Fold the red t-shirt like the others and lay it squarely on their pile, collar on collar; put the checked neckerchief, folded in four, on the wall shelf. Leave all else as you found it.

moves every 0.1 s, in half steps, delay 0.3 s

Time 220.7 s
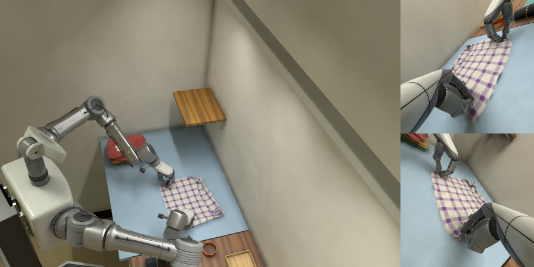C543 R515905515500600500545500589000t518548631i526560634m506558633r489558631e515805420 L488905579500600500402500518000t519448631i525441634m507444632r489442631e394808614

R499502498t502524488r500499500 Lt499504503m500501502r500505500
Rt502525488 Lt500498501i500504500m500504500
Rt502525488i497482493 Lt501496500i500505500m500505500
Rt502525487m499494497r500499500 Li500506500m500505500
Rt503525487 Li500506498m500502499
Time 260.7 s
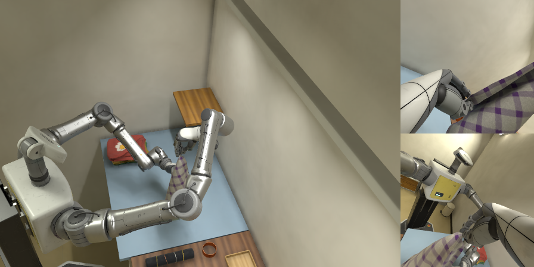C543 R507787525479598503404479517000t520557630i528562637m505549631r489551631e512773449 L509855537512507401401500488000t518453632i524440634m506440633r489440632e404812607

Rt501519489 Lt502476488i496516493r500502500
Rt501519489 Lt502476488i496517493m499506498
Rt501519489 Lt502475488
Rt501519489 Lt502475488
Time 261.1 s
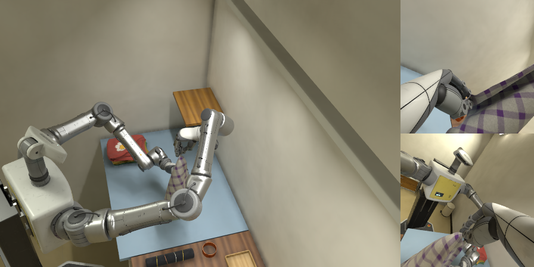C543 R507787525479598503404479517000t520557630i528562637m505549631r489551631e512773449 L509855537512507401401500488000t518452632i526440635m507442633r489442632e404812607

Rt501519489 Lt503475487i497519492m500506497r500501500
Rt501519489 Lt503475487
Rt501519489 Lt503475487r500501500
Rt501519489 Lt503475487m500507497r500501500
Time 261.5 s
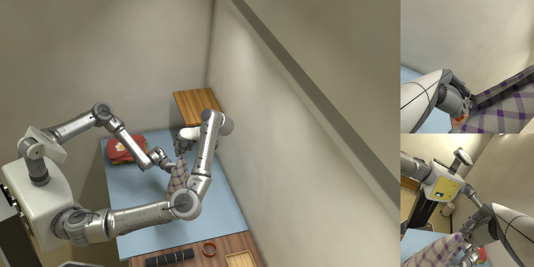C543 R507787525479598503404479517000t520557630i528562637m505549631r489551631e512773449 L509855537512507401401500488000t519451632i525439635m506442633r489444632e404812607

Rt501519489 Lt503475487
Rt501519489 Lt503475487
Rt501519489 Lt503475487
Rt501519489 Lt503475487
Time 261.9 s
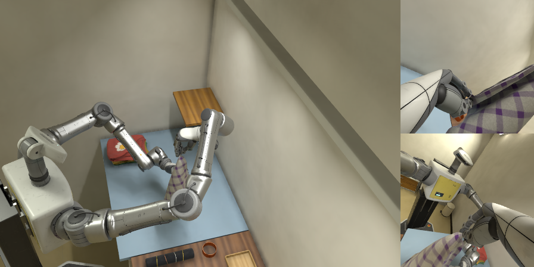C543 R507787525479598503404479517000t520557630i528562637m505549631r489551631e512773449 L509855537512507401401500488000t519450632i527441635m506443634r489445632e404812607

Rt501519489 Lt503475487
Rt501519489 Lt503475487
Rt501519489 Lt503475487r500501500
Rt501519489 Lt503475487
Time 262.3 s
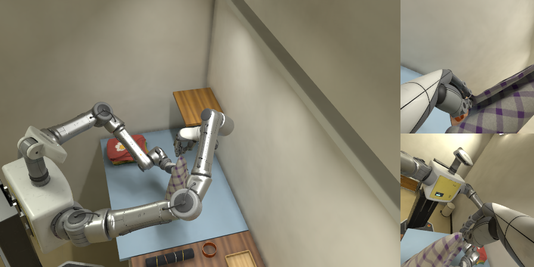C543 R507787525479598503404479517000t520557630i528562637m505549631r489551631e512773449 L509855537512507401401500488000t519450632i527441635m507443634r489445632e404812607

Rt501519489 Lt503475487
Rt501519489 Lt503475487
R497498497t501519489 L496496502t503475487
R498498495500502500500t501519489 L497492508505500498500t503475487
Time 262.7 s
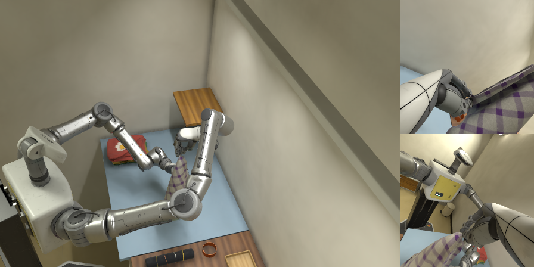C543 R507787525479598503404479517000t520557630i528562637m505549631r489551631e512773449 L509855537512507401401500488000t519450632i527440635m507443634r489446632e404812607

R499498492499506498500t501519489 L497490512510500498500t503475487
R498498490499508498500t501519489 L497488517514498496500t503475487
R498498490500508500500t501519489 L496484520515498495500t503475487
R498498490502508499500t501519489 L495482524515498495500t503475487
R500500489502508499500t501519489 L496484526518498496500t503475487e499462503
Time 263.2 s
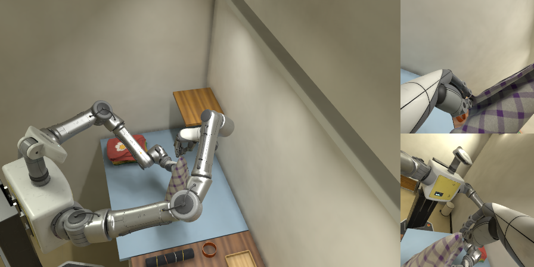C543 R507787524480598504404480521000t520557630i528562637m505549631r489551631e512773446 L509854539513513402401503488000t519450632i527440635m507443634r489446632e403810608

R500500489500510500500t501519489 L497480528520498495500t503475487i495519492e497458503
R500500489500510500500t501519489 L497478528520500495500t503475487
R500502491500510500500t501519489 L494478527520500495500t503475487m499508497
R500502491500512500500t501519489 L496478530522498495500t503475487i491514494r500501500
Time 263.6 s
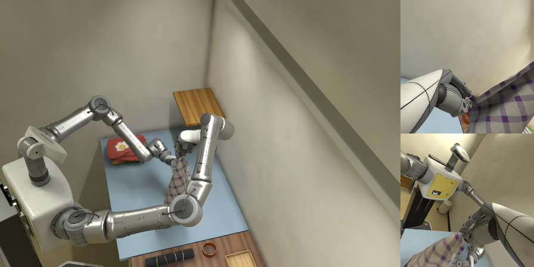C543 R508787522480598506406480526000t520557630i528562637m505549631r489551631e512773442 L509851544515524404401507487000t519450632i527440635m507443634r489446632e401805610

R500504491499512498500t501519489 L498474529524498494500t503475486
R502504490499512498500t501519489 L498472529524498494500t503475486i491515493m500508496
R502504490500512500500t501519489 L499472531524498494500t502476487i493517492m500509496
R504506489500514500500t501519489 L500472530524498494500t502476487
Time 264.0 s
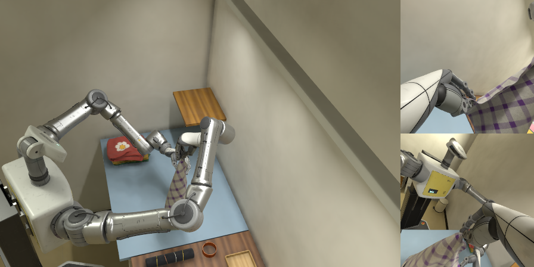C543 R508788520481598507408480534000t520557630i528562637m505549631r489551631e513773438 L509848551516538409402512487000t519449632i529443635m506443635r489446632e399797611

R504508489500514500500t501519489 L502470530524498494500t502476487
R504508489500514500500t501519489 L503468527525498493500t502476487
R505510491499514498500t501519489 L504468529525498493500t502476487
R506512493501514497500t501519489 L504468529525498493500t502476487
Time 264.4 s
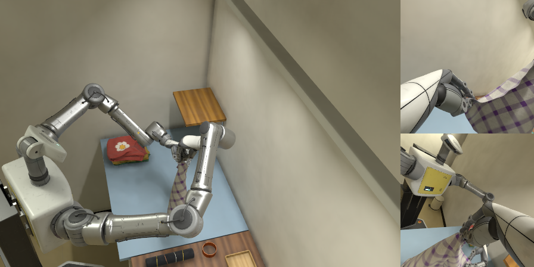C543 R510790518482598508412480544000t520557630i528562637m505549631r489551631e512774431 L510842559520554418403519489000t519448632i529442635m506443635r489447632e395786612

R507512492502514499500t501519489 L506468528525498493500t502476487
R507512492500512500500t501519489 L509468525525498493500t502476487
R509514491500514500500t501519489 L511468524525498493500t502476487
R510518493499514498500t501519489 L512468523527498492500t502476487
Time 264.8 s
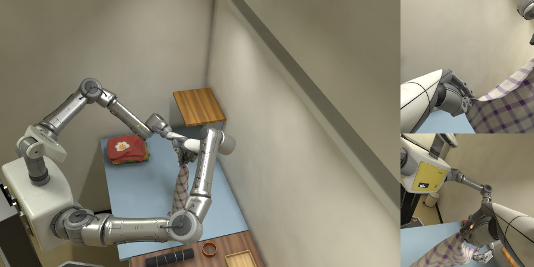C543 R512793516484598510417481553000t520557630i528562637m505549631r489551631e512775425 L512836565524567430404526492000t519448631i529442635m506443635r489447632e394779611

R510518493499514498500t501519489 L513468520525498493500t502476487
R510518493500514500500t501519489 L513468518525498493500t502476487
R510520493500512500500t501519489 L514470518525498493500t502476487
R513520494499512498500t501519489e498504490 L516472517525498493500t502476487
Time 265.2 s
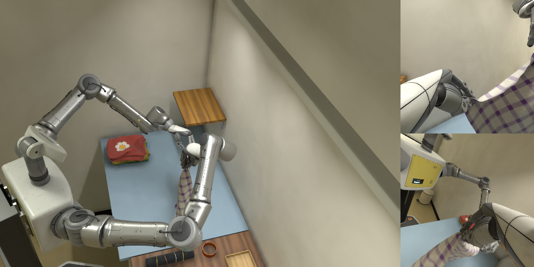C543 R515797515485598511423481561000t520557630i528562637m505549631r489551631e512776421 L515830571529578444405532496000t519448631i529442635m506443635r489447632e394772609

R514520496501514497500t501519489e498502490 L517472514524498494500t502476487
R514520496502512499500t501519489e498504490 L517474514524498494500t502476487
R514520496500512500500t501519489e499506492 L518472512522498495500t502476487
R514520496499512498500t501519489e503510497 L519474509522498495500t502476487
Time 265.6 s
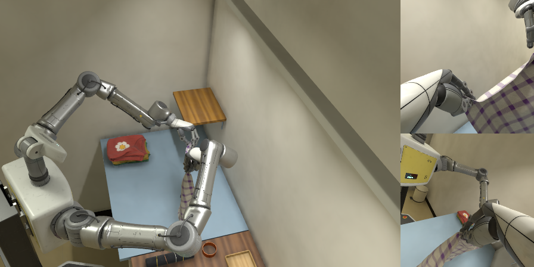C543 R519802514487598512429482568000t520557630i528562637m505549631r489551631e511777417 L519825575533585460407537501000t519448631i529442635m506443635r489447632e395766606

R514522496499512498500t501519489e502510495 L519476509522498495500t502476487
R514522498500510500500t501519489 L518480507520498495500t502476487
R513520499500510500500t501519489 L517480508519498494500t502476487
R513518499501510497500t501519489 L515480504517498494500t502476487
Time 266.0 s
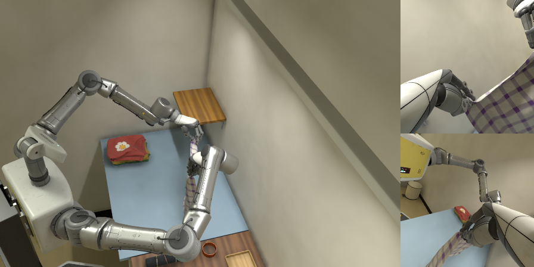C543 R522806513488598513434482573000t520557630i528562637m505549631r489551631e510778414 L524820578536589473408539505000t519447631i529442635m506442635r489447632e397762602

R512518497501508497500t501519489 L515482504515498495500t502476487
R510518498500508500500t501518489 L516484502515498495500t502476487
R511516500500508500500t501517490m500499500 L513488501514498496500t502476487
R507514501499506498500t501517490 L509490500512500497500t502476487
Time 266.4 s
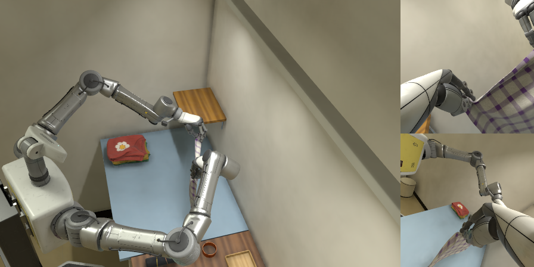C543 R526811513489598514440482578000t520559629i529563637m505548631r489551631e510780412 L529816580540591486409541510000t519447631i529442636m506442635r489447632e400759598

R502506499t501517490 L503492503t502476487
Rt501517490 Lt502476487r500501500
Rt501517490m500499499 Lt502476487
Rt501517490 L496498500t502476487
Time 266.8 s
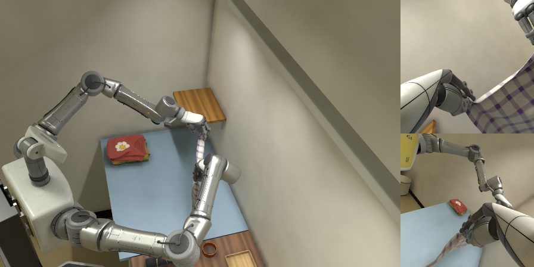C543 R528814513490598514444483581000t520559629i529562637m505548631r489551631e510781411 L532814580541591494410542513000t519447631i529442636m506442635r489447632e402759597

Rt501517490 Lt502476487
Rt501517490 Lt502476487
Rt501517490 Lt502476487
Rt501517490 Lt502476487
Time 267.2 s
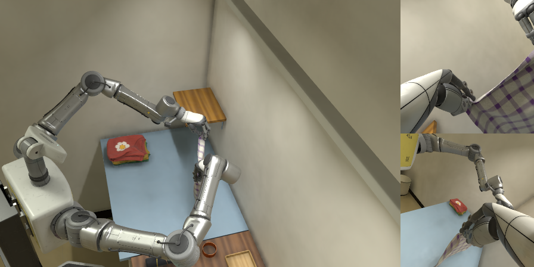C543 R528814513490598514444483581000t520559629i529562637m505548631r489551631e510781411 L532814580542591494410542513000t519447631i529442636m506442635r489448632e403758596

Rt501517490 Lt502476487
Rt501517490 Lt502476487
Rt501517490 Lt502476487i492519492m500510495
Rt501517490 Lt502476487
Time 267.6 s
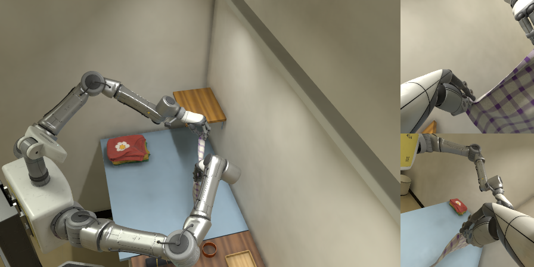C543 R528814513490598514444483581000t520559629i529562637m505548631r489551631e510781411 L532814580542591494410542513000t519447631i529442636m506442635r489448632e403758596

Rt501517490 Lt502476487i491518492
Rt501517490 Lt503475486
Rt501517490 Lt503475486
Rt501517490 Lt502475487
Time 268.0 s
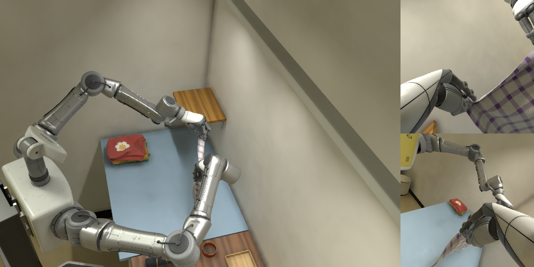C543 R528814513490598514443483581000t520559629i529562637m505548631r489551631e510781411 L532814580542591494410542513000t519448632i532443635m507443635r489448632e403758596

Rt501517490 Lt502476486
Rt501517490 Lt502476486
Rt501517490 Lt502476486
Rt501517490 Lt502476486
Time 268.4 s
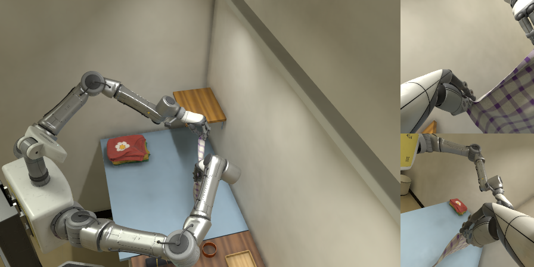C543 R528814513490598514444483581000t520559629i529562637m505548631r489551631e510781411 L532814580542591494410542513000t519447632i530443636m507442635r489448632e403758596

Rt501517490 Lt502476487
Rt501517490 Lt502476487
Rt501517490 Lt502476487
Rt501517490 Lt502476486
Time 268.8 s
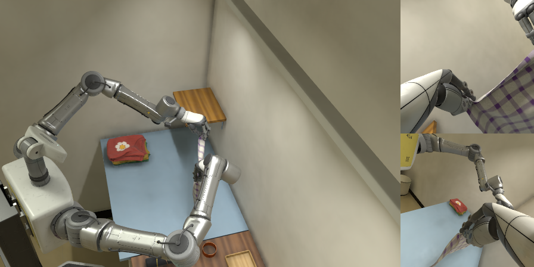C543 R528814513490598514443483581000t520559629i529562637m505548631r489551631e510781411 L532814580542591494410542513000t519447632i530443636m507443635r489448632e403758596

Rt501517490 Lt502476486
Rt501517490 Lt502476486
R502500499t501517490 L502500499t502476487
R514502498t501517490 L515504500499500498500t502476487
R525506497t501517490 L524508500t502476487
R530510498t501517490 L528512499t502476486
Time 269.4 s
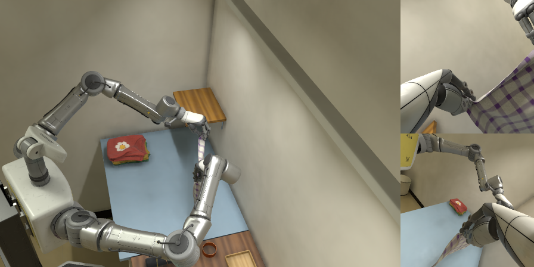C543 R528814513490598514443483581000t520559629i529562637m505548631r489551631e510781411 L532814580542591494410542513000t519447632i530443636m507443635r489448632e403758596

R530512498t501517490 L528512499501498497500t502476486
R525512497t501517490 L526514499t502476486
R522512499t501517490 L522514501500500496500t502476487
R521514497t501517490 L520514500t502476487
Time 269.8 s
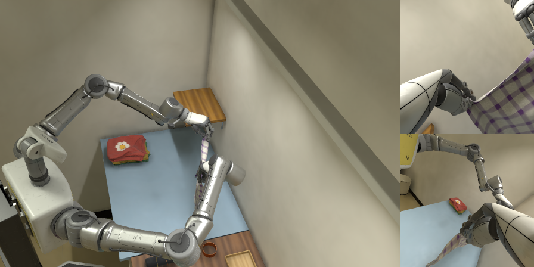C543 R534816512490598515443482581000t520559629i529562637m505548631r489551631e511783413 L537816580542591493410542513000t519447632i530443636m507443635r489448632e407761593

R516518497t501517490 L515518500t502476487
R510520498t501517490 L511518500498500496500t502476486
R502520499t501517490e506506513 L502522499t502475486
R494522501497500499500t501517490e504506509 L492526501500498500500t502476486
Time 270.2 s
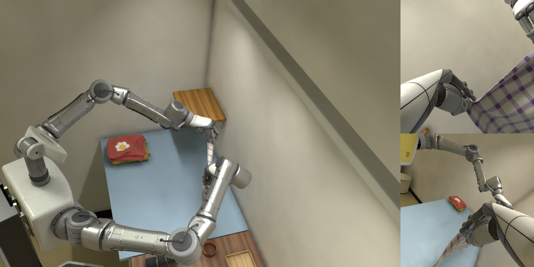C543 R539819512490598515443482581000t520559629i529562637m505548631r489551631e512785416 L543819580544590494411544513000t519447632i530443636m507443635r489448632e412766592

R486526502497500497500t501517490e502506504 L484526503501498502500t502476486
R478528501497500497500t501517490 L478526501501500502500t502476486
R474530501497500497500t501517490 L474532501500500504500t502476487
R470530502497500497500t501517490 L472532501501500506500t502476487
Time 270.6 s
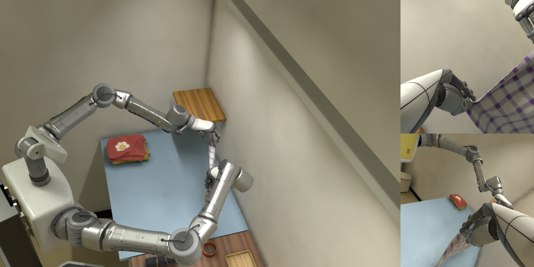C543 R541825512490599513443483581000t520559629i529562637m505548631r489551631e513786416 L545825580544590494411544512000t519447632i530443636m507443635r489448632e413773594

R466532502497500497500t501517490 L468532501501500508500t502476487
R460530503497500497500t501517490 L461532502501500508500t502476487
R452532502497498497500t501517490 L455532503501500508500t502476486
R447532504497498497500t501517490 L449534503502500510500t502476486
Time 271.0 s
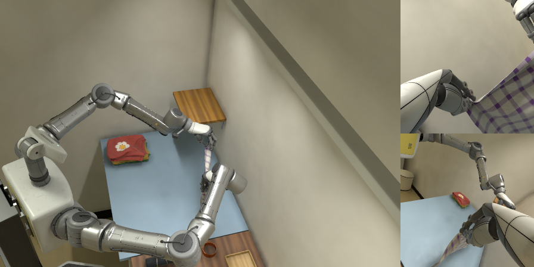C543 R536832512492599511443487581000t520559629i529562637m505548631r489551631e512788413 L540832580541591494410541513000t519447632i530443636m507443635r489448632e411775597

R443532504497498497500t501517490 L445532505500500511500t502476487
R440532503497498497500t501517490 L440532503500500511500t502476487
R438532504497498497500t501517490e499498498 L438534504500502511500t502476487
R436534504t501517490 L438534504502502510500t502476487
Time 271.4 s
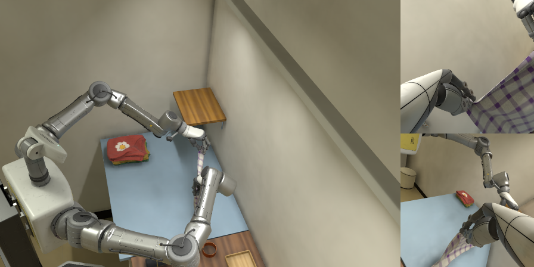C543 R526840513494600508442490581000t520559629i529562637m505548631r489551631e511789410 L530840581535594496407535513000t519447631i530443636m507442635r489448632e405775602

R436532504497498497500t501517490 L438534504502500510500t502476487
R438532504t501517490 L438534504500500511500t502476487
R440530503497498497500t501517490 L441532505501500513500t502476487
R443530504t501516490 L444530503501500513500t502476487
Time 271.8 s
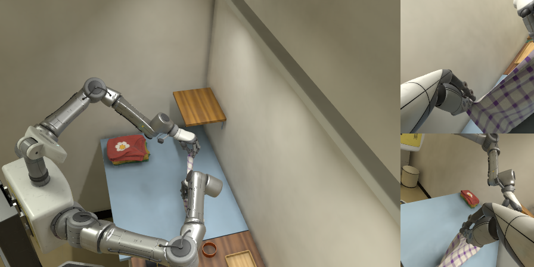C543 R515847513496600506441493581000t520559629i529562637m505548631r489551631e511788409 L519846581529596496405529514000t519447632i530443636m507442635r489448632e400774606

R445530505497498499500t501516490 L449530503500500511500t502476487
R449530503t501516490 L451530502501500508500t502476487
R451528502t501516490 L451530504502500510500t502476487
R451526502499498498500t501517490 L451528504500500511500t502476487
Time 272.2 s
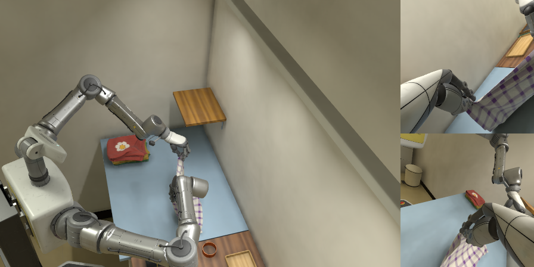C543 R503854514498600503440496580000t520560629i529563637m505548631r489551631e511789409 L507853582522598497403522513000t519447632i530443636m507442635r489448632e394773609

R452526502t501517490 L455524503501500508500t502476487
R455526503t501517490e506508513 L455524503501500508500t502476487
R455524503t501517490 L457524502501500508500t502476487
R457522502499498498500t501517490 L460524503501500508500t502476487
